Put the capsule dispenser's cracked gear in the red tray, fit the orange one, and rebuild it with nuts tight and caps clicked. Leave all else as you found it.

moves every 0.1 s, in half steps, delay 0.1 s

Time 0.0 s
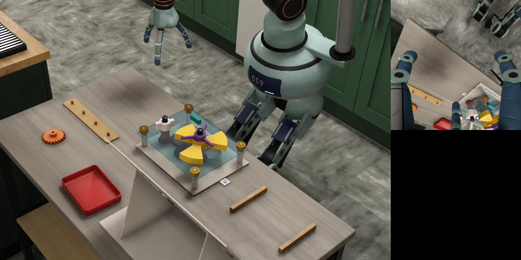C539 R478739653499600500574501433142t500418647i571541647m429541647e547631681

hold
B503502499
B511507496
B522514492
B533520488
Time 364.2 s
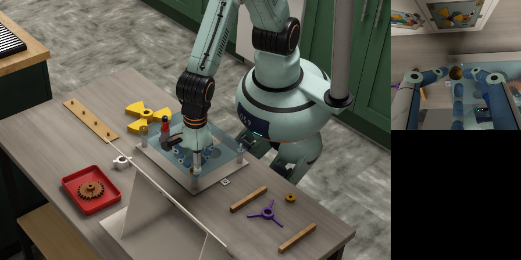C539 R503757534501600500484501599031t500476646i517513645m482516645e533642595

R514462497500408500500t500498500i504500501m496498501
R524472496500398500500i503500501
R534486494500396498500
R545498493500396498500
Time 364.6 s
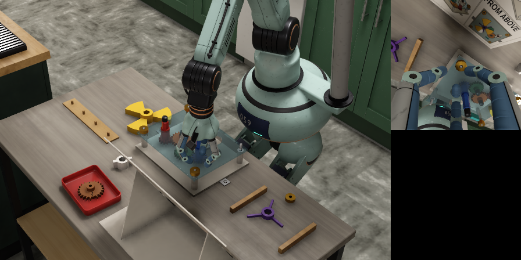C539 R507749533500600500423500564037t500474646i523513646m478514646e536639599

R553508494498394498500
R559516492498394498500
R561518492500396500500
R561518492500396500500
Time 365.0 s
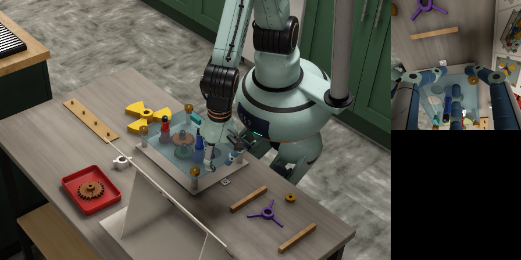C539 R519751531500600500401500489037t500474646i523513646m477514646e539638598

R561518492500394498500
R559518492500396498500
R559516492500396498500
R559516492498396498500
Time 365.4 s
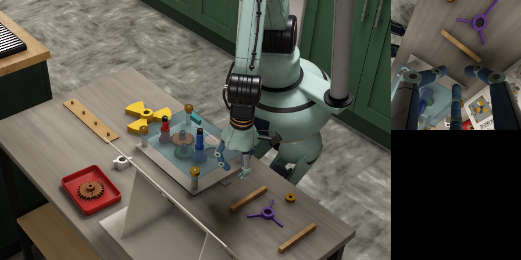C539 R533755529500600501439500421037t500474646i523513646m477514646e543638596

R561518492498394498500
R561518492500394498500
R559518492500394500500
R559518492500394500500
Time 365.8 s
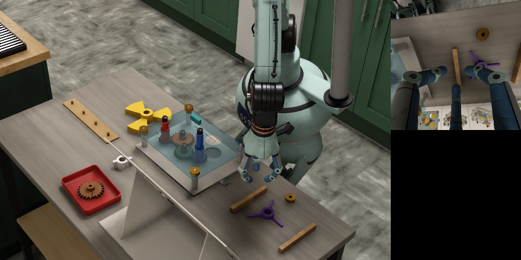C539 R546759527500600500516500401037t500474646i523513646m477514646e547639593

R561518492500396498500
R561516492500396498500m499500500
R559516492500396498500
R555518492500404498500
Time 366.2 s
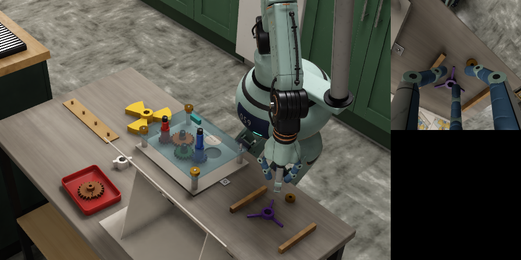C539 R560763526499600500582501443037t500473646i523513646m477514646e552641589

R540520495500428498500
R526522498500454500500
R512512499498478500500
R504504498
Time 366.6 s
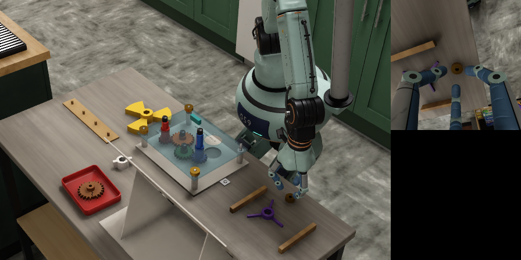C539 R568767525499600500599501489038t500473646i523513646m477514646e556643585

R500500500500500500500
hold
R500502500
R500512500
R500522500
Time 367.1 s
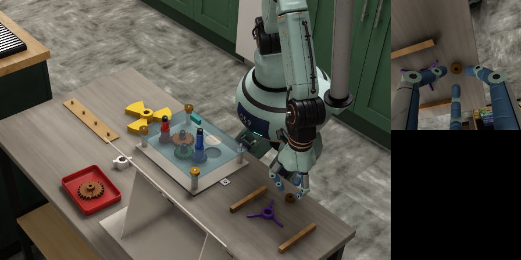C539 R568767525499600500599501489038t500473646i523513646m477514646e556643584

R500528500
R500530500
R500528500
R500522500
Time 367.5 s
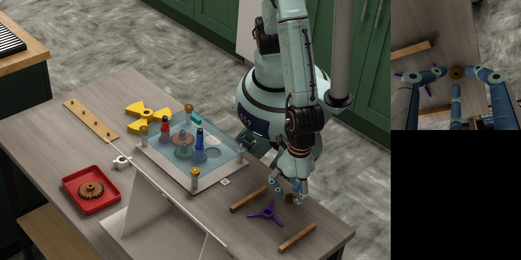C539 R568773525499600500599501489038t500473646i523513646m477514646e556646581

R500512502
hold
hold
Rt500505500i495497500m505497500
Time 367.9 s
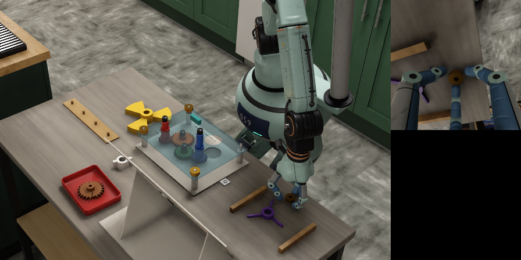C539 R568776525499600500599501489038t500473646i523513646m477514646e556647579

Rt500511500i490494500m510494500
Rt500511500i490494500m510494500
Rt500501500i497498499m503498499
Rt500503498i493496496m506496496
